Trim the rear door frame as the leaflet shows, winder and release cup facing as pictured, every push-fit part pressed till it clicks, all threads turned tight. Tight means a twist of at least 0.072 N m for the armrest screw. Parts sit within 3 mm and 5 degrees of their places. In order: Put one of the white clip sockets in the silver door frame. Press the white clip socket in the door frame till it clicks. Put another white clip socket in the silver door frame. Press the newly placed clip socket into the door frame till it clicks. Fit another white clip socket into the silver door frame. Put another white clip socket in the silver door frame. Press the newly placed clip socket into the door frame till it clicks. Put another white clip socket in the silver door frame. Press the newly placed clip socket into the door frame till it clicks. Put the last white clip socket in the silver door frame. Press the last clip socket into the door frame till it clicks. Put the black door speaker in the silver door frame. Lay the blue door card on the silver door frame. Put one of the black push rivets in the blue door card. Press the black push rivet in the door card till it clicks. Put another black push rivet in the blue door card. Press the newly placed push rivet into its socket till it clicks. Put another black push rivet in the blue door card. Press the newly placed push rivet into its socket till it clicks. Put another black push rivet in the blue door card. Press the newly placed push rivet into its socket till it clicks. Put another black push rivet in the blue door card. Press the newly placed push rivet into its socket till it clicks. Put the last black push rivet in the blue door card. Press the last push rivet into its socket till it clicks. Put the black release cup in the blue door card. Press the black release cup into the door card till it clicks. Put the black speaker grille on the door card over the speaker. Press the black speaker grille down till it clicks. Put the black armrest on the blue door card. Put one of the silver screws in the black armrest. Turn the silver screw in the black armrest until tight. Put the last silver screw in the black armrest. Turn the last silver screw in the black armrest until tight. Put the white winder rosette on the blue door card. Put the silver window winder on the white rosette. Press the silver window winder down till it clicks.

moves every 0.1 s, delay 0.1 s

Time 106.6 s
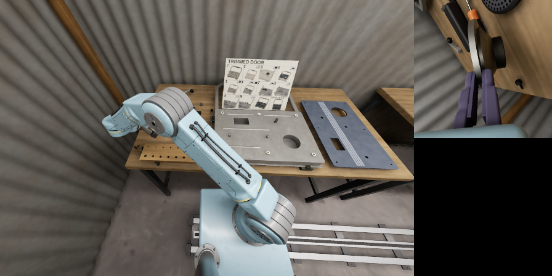C555 R433632368538564567468577445007e476559309 E500555

R560469494502509498500
R564476493503510498500e536466494
R567486492503512498500
R569493492502513498500
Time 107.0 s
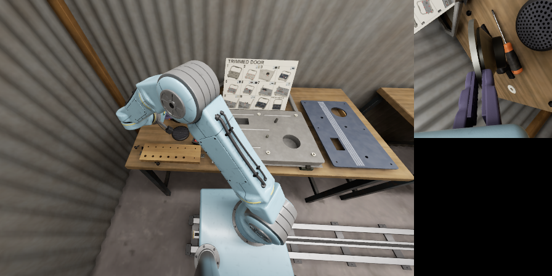C555 R463620366550561561461579453007e494539306 E500555

R570497491502514497500
R570498491503514497500
R571499491503514496500
R571499491502514496500
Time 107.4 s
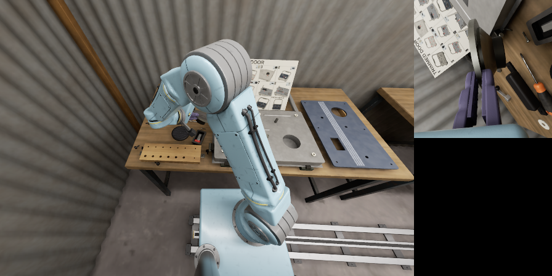C555 R494619363564557552456582465007e506531304 E500555

R570499492502514497500
R569499492502514497500
R571499491502514496500
R569499491501514496500
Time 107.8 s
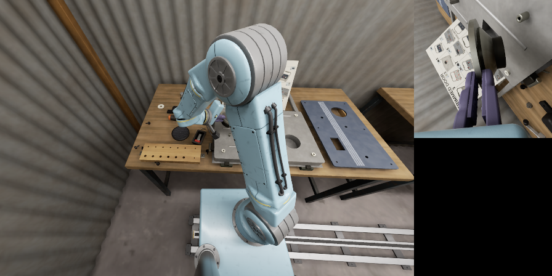C555 R521619361575553540453585475007e514528304 E500555

R569498490501514496500
R569498490501514496500
R570499491501514496500
R567499491501513496500
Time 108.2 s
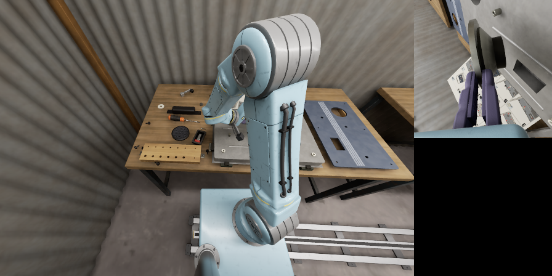C555 R555619357584549522453587488007e526525306 E500555

R568501491501513496500
R566502491501512496500
R561505492500510497500
R558507492500509497500
